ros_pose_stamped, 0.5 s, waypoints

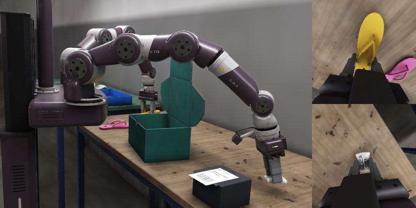R 583 -470 835, 24 -7 -97, -26 -97 0, 31. L 464 467 832, 0 0 -100, 68 -73 1, 46. Base. Camera -38 -1239 1204, 30 94 -18, 95 -30 3
right_pose: {position: {x: 0.5831, y: -0.4702, z: 0.8346}, orientation: {x: 0.984, y: -0.128, z: 0.124, w: 0.018}}
right_gripper: {position: 0.0311}
left_pose: {position: {x: 0.4642, y: 0.4674, z: 0.8319}, orientation: {x: 0.930, y: 0.367, z: 0.001, w: 0.002}}
left_gripper: {position: 0.0465}
base: {forward: 0.0000, left: 0.0000, turn_left: 0.000}

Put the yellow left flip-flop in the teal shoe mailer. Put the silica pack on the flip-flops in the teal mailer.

right_pose: {position: {x: 0.5346, y: -0.4202, z: 0.8683}, orientation: {x: 0.993, y: 0.049, z: 0.105, w: 0.017}}
right_gripper: {position: 0.0310}
left_pose: {position: {x: 0.4210, y: 0.4067, z: 0.8730}, orientation: {x: 0.979, y: 0.204, z: -0.006, w: 0.012}}
left_gripper: {position: 0.0455}
base: {forward: -0.0004, left: -0.0002, turn_left: 0.000}
